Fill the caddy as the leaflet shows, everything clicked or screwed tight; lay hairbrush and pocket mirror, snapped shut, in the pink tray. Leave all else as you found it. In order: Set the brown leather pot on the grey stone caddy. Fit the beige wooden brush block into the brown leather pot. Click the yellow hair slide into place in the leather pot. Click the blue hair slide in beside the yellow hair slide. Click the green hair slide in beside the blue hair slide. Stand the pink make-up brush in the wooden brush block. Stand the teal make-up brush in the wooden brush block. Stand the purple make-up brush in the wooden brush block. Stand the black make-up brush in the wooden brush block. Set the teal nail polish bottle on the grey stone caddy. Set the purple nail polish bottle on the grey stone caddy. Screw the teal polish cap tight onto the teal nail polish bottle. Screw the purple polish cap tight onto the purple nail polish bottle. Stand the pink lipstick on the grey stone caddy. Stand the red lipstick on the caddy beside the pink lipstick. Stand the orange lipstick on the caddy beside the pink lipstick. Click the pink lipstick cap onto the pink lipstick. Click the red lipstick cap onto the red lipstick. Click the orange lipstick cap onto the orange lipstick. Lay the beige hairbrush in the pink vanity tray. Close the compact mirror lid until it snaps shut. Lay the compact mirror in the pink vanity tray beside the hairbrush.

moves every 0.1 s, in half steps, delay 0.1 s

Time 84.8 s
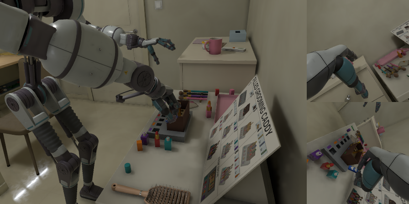C526 R515601418549586486529499596001t524543633i527572635m509556578e406492344 L512583585562574474432567529119t522514652i530370654m506370654e363538660

R497484518497500484500
R497480521494500481500
R496478529492502475500
R497478534492502472500
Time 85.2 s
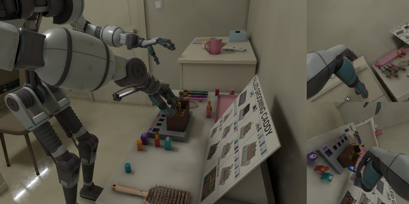C526 R514597423558580484529499596001t524543633i527572635m509556578e398504341 L512583584562574474432567529119t522514652i530370654m506370654e363537660

R496480535491502468500
R497480539492502465500
R492488543492502462500
R495490546490502461500
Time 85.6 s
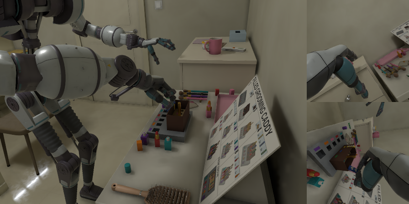C526 R514592430572565478530498595001t524543633i527572635m509556578e390523341 L512583584562574474432567529119t522514652i530370654m506370654e363537660

R495496546490502461500
R497500549489502459500
R494506549489502459500e462616551
R494510549489502459500
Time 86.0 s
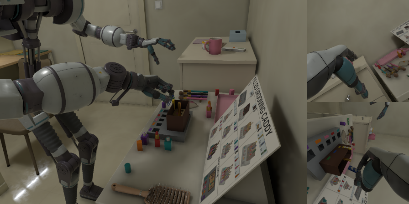C526 R514589438586543473531496595001t524543633i527572635m509556578e382545347 L512583584562574474432567529119t522514652i530370654m506370654e363537660

R495508546489502462500
R495510544489502465500
R497508539491502468500
R498512535492502472500
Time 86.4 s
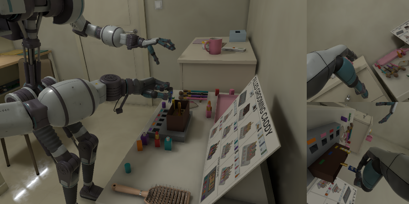C526 R514588447594518470531495595001t524543633i527572635m509556578e375566358 L512583584562574474432567529119t522514652i530370654m506370654e363537660

R499520527495502478500
R498530520496500485500e470554549
R498534510496500493500e477536535
R500520503e487520522
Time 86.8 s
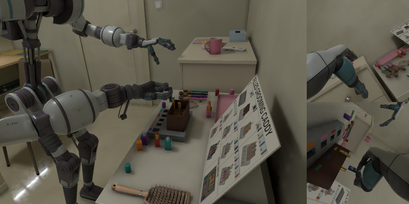C526 R513591452595502469532494595001t524543633i527572635m509556578e368580370 L512583584562574474432567529119t522514652i530370654m506370654e363537660

R501510502e493510511
Re500502503
hold
hold
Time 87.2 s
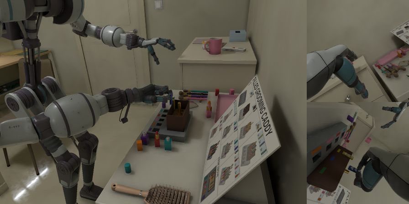C526 R513594453595501468532494595001t524543633i527572635m509556578e366583373 L512583584562574474432567529119t522514652i530370654m506370654e363537660

hold
R500504500501504502500
R500506500504508505500
R498506501504508505500
R498504501503506503500
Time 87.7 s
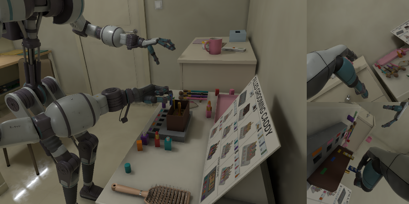C526 R513595453594503465535493593001t524543633i527572635m509556578e367583374 L512583584562574474432567529119t522514652i530370654m506370654e363537660

R498506501
R500508500
R500508500e503498497
R500508500e503498497
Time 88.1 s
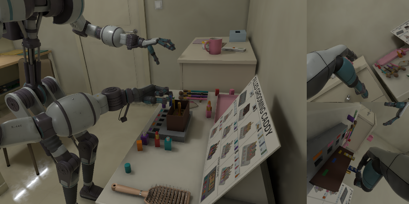C526 R513596453593504464537493593001t524543633i527572635m509556578e367584374 L512583584562574474432567529119t522514652i530370654m506370654e363537660

R500508500e501500502
R500508500e497504505
R500506500e498502504
R500504500e498502501
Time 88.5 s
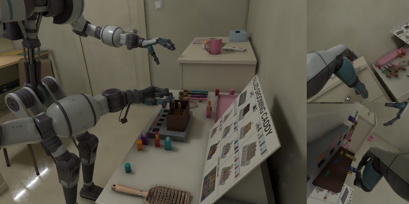C526 R513597453593504464537493593001t524542633i527572635m509556578e367584374 L512583584562574474432567529119t522514652i530370654m506370654e363537660

hold
hold
R500508500
R500518500
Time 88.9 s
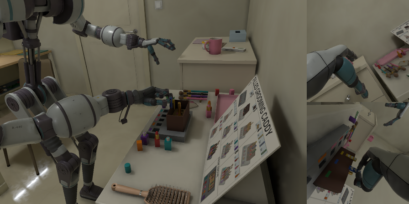C526 R513598453593504464537493593001t524542633i527572635m509556578e367584375 L512583584562574474432567529119t522514652i530370654m506370654e363538660

R500522500
R500516500
R500510500
hold
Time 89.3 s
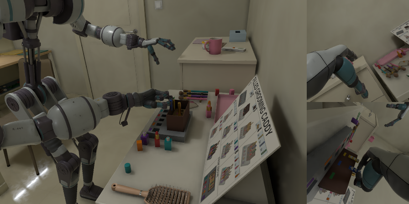C526 R513602453593504464537493593001t524542633i527572635m509556578e365586377 L512583584562574474432567529119t522514652i530370654m506370654e363537660

Rt501504499i501494497
hold
Rt501503499i501496498
Rt500501499i500499499
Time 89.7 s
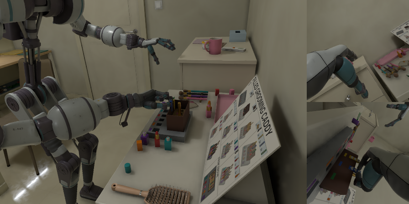C526 R513602453593504464537493593001t524542634i527571635m509556578e365586377 L512583584562574474432567529119t522514652i530370654m506370654e363537660

Rt500500499i500501500
hold
Rt500499500i500501500
Rt500499500i500502500
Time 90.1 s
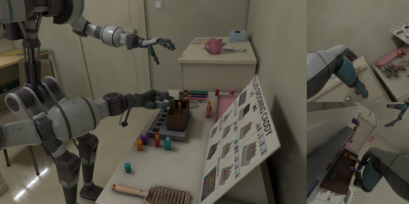C526 R513602453593504464537493593003t524541633i527573635m509556578e365586377 L512583584562574474432567529119t522514652i530370654m506370654e363537660

Rt500497500i499504500
R500494497t500493500i499509500m500499504
R499488493500498497500t500495500i499509500m500498509
R499488483500496494500t500498500i499505500m500498509
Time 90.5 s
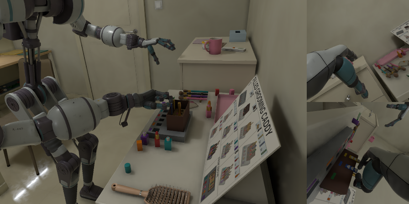C526 R513602453593504464537493593008t524538633i526577635m509556579e365586377 L512583584562574474432567529119t522514652i530370654m506370654e363538660

R498496476500494494500i500501500m500500508
R496500474500494494500i500498500m500500506
R498502479500496494500
R498508488i500499500
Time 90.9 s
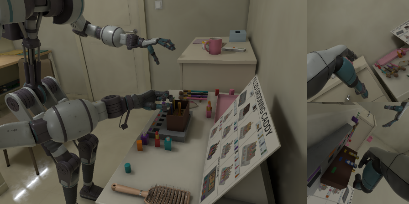C526 R513600449594501467533491594012t524535633i526582635m509554591e361586376 L512583584562574474432567529119t522514652i530370654m506370654e363538660

R500508497
R501510502
R500512500m500501501
R500514500
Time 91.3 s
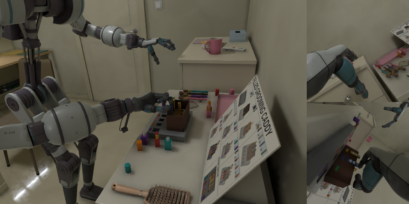C526 R513601447595499468532490594011t524536633i526581635m509554592e358588378 L512583584562574474432567529119t522514652i530370654m506370654e363537660

R500518500
R500518500
hold
hold
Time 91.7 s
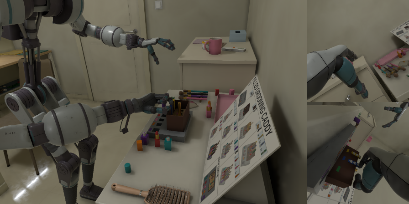C526 R513602447595499468532490594012t524536633i526582636m509555593e357589380 L511583584562574474432567529119t522514652i530370654m506370654e363537660

R500500500i500497499
R497488503497498503500
R482482507
R464480510i500498499
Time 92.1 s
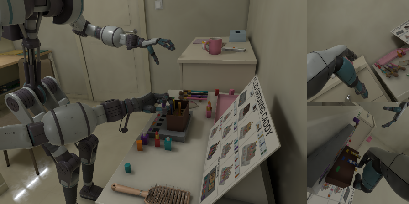C526 R512602447595500468532490594012t524536633i526581635m509555593e357588378 L512583585562574474432567529119t522514652i530370654m506370654e363538660

R455486515i500501500e477488485
R459490514e478492490
R475496508e486496496
R490500503e493500501
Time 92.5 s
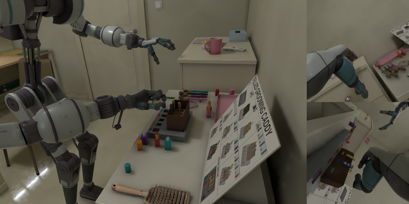C526 R505598450595500468531491594011t524536633i526580635m509555593e354585375 L511583584562574474432567529119t522514652i530370654m506370654e363537660

R498498501e498502501
Re498502501
hold
hold
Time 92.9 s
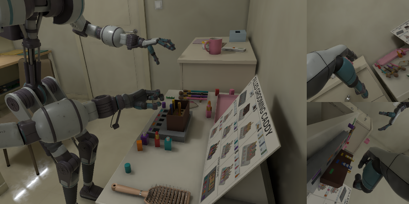C526 R503598450595500468531491594011t524536633i526581635m509555593e353586375 L512583584562574474432567529119t522514652i530370654m506370654e363538660

R500502500
R501502502t501499500i500501500
R504498515504500507500
R507496530506500516500t500499500
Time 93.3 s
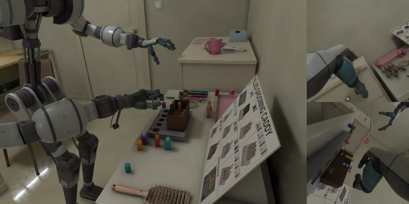C526 R503598450595500468531491594012t524536633i526581635m509555593e353586375 L512583584562574474432567529119t522514652i530370654m506370654e363537660

R512492548506498526500
R514496556507498533500
R515494564508496538500
R514496566511496541500e618448481
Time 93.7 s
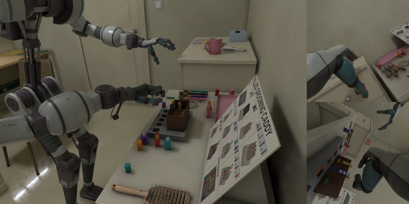C526 R505598459594516469532491594013t524535633i526582635m509555593e367580370 L512583584562574474432567529119t522514652i530370654m506370654e363538660

R516494568511496541500e617450493
R517496567511496541500e615456505
R517500567511496541500e608460516
R517502567511498541500
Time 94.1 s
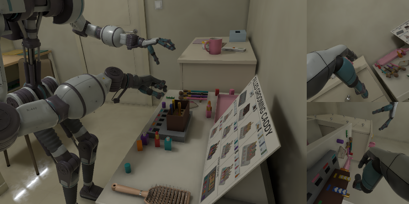C526 R508598473587542474532494595013t524535633i526582635m509555593e390571369 L512583584562574474432567529119t522514652i530370654m506370654e363537660

R518504568511498541500
R518510568511496541500
R520512567511496541500
R520518567511496541500 L500500500
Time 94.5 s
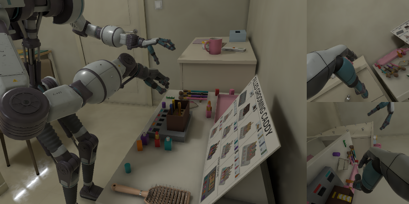C526 R511601489570569480531496595013t524535633i526582635m509555593e414563377 L512583584562574474432567529119t522514652i530370654m506370654e363537660

R520524567511498541500
R520526567511498541500e575472552
R520530567512498539500
R522532566511496538500
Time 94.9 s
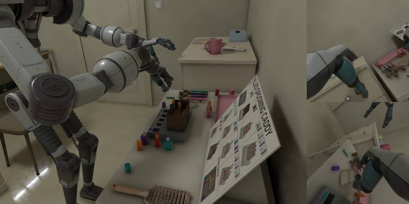C526 R514606502551585485530498595013t524535633i526582635m509555593e425560385 L512583584562574474432567529119t522514652i530370654m506370654e363538660

R520538564511496538500
R522536563510498536500
R518536558510498533500
R516532552510498531500
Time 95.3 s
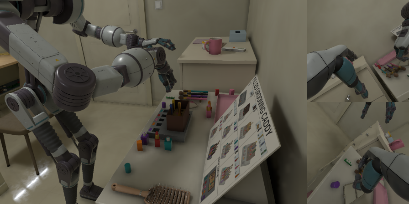C526 R517614515527596493529499596013t524535633i526582635m509555593e437557398 L512583584562574474432567529119t522514652i530370654m506370654e363537660

R513528544508498528500
R512526539507498523500
R510520533504498517500
R506518526504500515500
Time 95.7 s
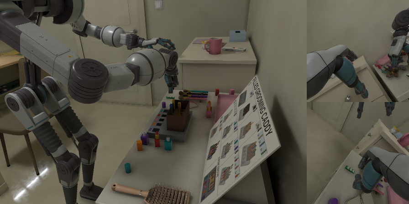C526 R519620525507600498527500596013t524535633i526582635m509555593e443558411 L512583584562574474432567529119t522514652i530370654m506370654e363537660

R504510515
R502506506
R501500502500500500500
hold
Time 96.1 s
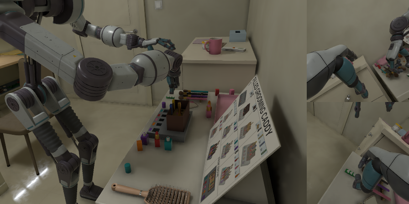C526 R520623529500600500527500596013t524535633i526582635m509555593e445559417 L512583584562574474432567529119t522514652i530370654m506370654e363537660

hold
hold
R500518500
R500534500e495510507
R500544500e495512510
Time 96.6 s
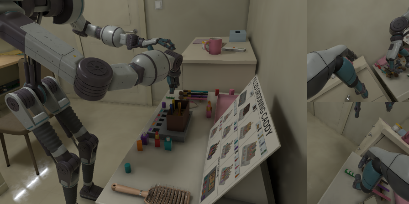C526 R520625529500600500527500596013t524535633i526582635m509555593e444560418 L512583584562574474432567529119t522514652i530370654m506370654e363538660

R500538500
R498534501
R500526500
R502514499
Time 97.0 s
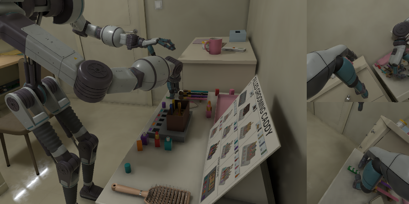C526 R520632530500600500527500596013t524535633i526582635m509555593e443562419 L512583584562574474432567529119t522514652i530370654m506370654e363537660

hold
hold
Rt500502500i500499501
Rt500505500i500496501
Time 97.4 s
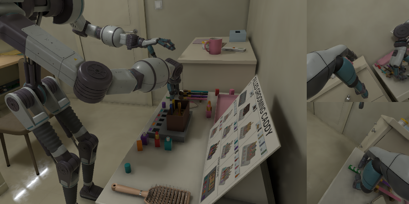C526 R520634530500600500527500596013t524535633i526582635m509555593e443562420 L512583584562574474432567529119t522514652i530370654m506370654e363538660

hold
Ri500495500
Ri501495500
Rt500501500i501495500
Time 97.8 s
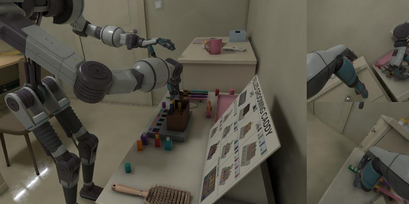C526 R520634530500600500527500596005t524540633i526576635m509555593e443562420 L512583584562574474432567529119t522514652i530370654m506370654e363538660

Rt500502500i500496501
Rt500504500i500496501
Rt500500499i500501500
Rt500501498i500499499m500500498
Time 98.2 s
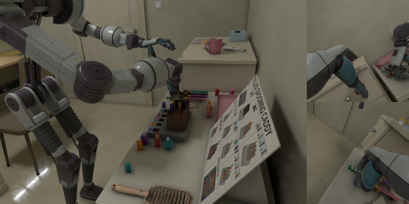C526 R520634530500600500527500596002t524541634i527572635m509555593e443562420 L512583584562574474432567529119t522514652i530370654m506370654e363538660

Rt501503498i501497498m500499496
Rt501505498i501496498
Rm500500496
Rt500505499i500496499m500500496
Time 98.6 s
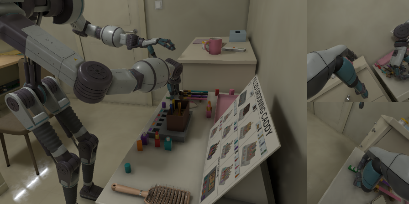C526 R520634529500600500527500596001t524542632i527572634m509554589e443562420 L512583584562574474432567529119t522514652i530370654m506370654e363538660

Rm500500496
Ri501495499m500500496
R500502500i501495498m500500496
R500500500
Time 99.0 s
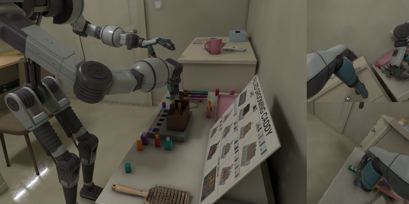C526 R520634529500600500527500596000t524542633i527571635m509554584e443562420 L512583584562574474432567529119t522514652i530370654m506370654e363538660

R500484500m500500496
R500464497
R498442488499500493500
R494432474497500487500t501504498m500502499
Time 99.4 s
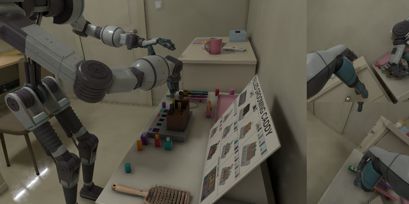C526 R520629529501600500527500596000t524542633i527571635m509554580e443561419 L512583584562574474432567529119t522514652i530370654m506370654e363538660

R488432455493500477500
R487436438491502468500e482472413
R485442429490502467500
R485444429490502467500
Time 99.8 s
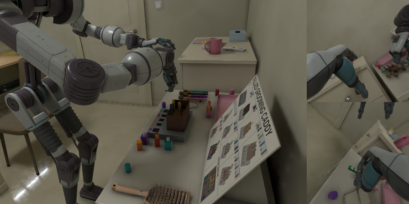C526 R519615519519598495528499596001t524542633i527571635m509556579e441556405 L512583584562574474432567529119t522514652i530370654m506370654e363538660

R486444431492502465500
R487446432490502464500
R486450431489502465500
R486454431489502465500
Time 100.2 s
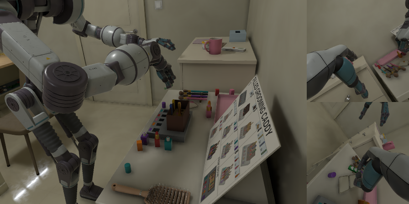C526 R517603504543589488529498596001t524542633i527571635m509556579e433554388 L512583584562574474432567529119t522514652i530370654m506370654e363538660

R486462431489502465500
R486466431489502465500
R486472431490502464500
R487476429490502464500
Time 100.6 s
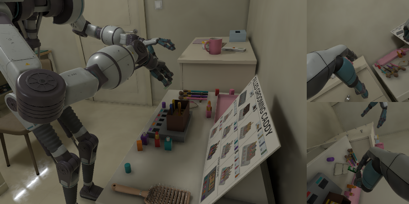C526 R515594489564575481530498595001t524542633i527571635m509556579e422554376 L512583584562574474432567529119t522514652i530370654m506370654e363538660

R487484429489502462500
R489488431487502463500e422518461
R489494431489502465500e418522465
R490496430490502464500e412526470
